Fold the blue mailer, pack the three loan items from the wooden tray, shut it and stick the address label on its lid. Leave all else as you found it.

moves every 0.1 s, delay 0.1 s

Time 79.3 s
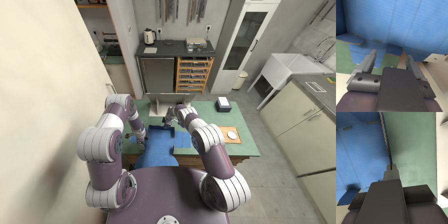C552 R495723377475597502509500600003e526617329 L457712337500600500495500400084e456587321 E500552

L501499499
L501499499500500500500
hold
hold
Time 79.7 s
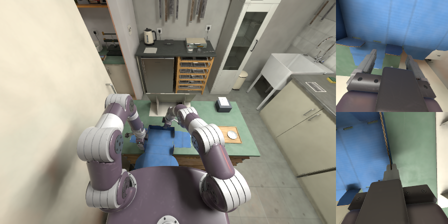C552 R495723376475597502509500600003e526617329 L457712337500600500491500400084e456587321 E500552

L500512498
L500524496500499500500
L499528496
L499526497501499500500
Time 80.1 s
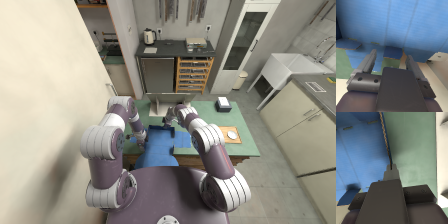C552 R495723376475597502509500600003e526617329 L457719336500600499492499400084e456591323 E500552

L500516501
L501505506
L502496511
L502492513
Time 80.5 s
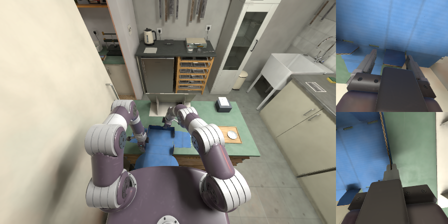C552 R495723376475597502509500600003e526617329 L457725338500600500493500400084e456598325 E500552

L501490515500500500500
L501489516
L502488517
L502488517501500500500
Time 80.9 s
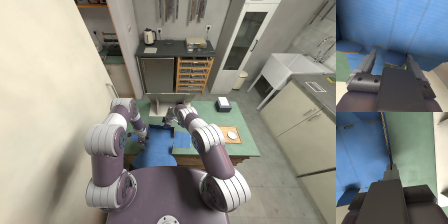C552 R495723377475597504512499599003e526617329 L457721343500600499493499400085e456596325 E500552

L502489518
L502491519501500500500
L502493520
L502495521501500500500
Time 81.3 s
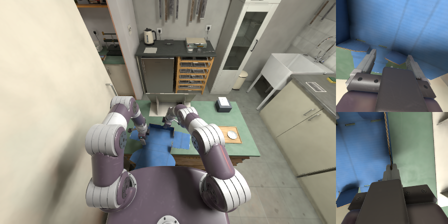C552 R495723377475597505512498599005e526616329 L458717349500600498493498400086e457594326 E500552

L502497522
L502501522502500499496
L502504522
L501505516
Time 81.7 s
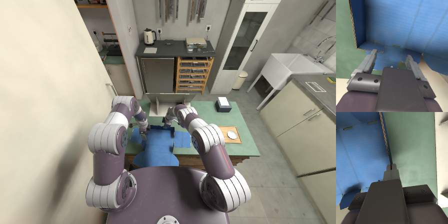C552 R495723377475597503510499600003e526617329 L458716358500600497493497400082e457596328 E500552

L502503512
L502503507
L501502504
hold
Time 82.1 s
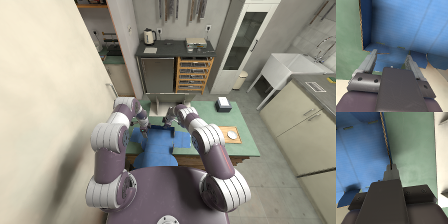C552 R495723377474597503511499599003e526617330 L458717362500600498493498400080e457599330 E500552

L500502502
hold
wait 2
L500485501
L500470499
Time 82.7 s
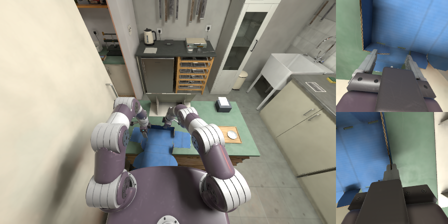C552 R495723377474597503511499599003e526617330 L458717363501600499493499400080e457599330 E500552

L499469490
R500502497 L499478481
L499487482
L499492488
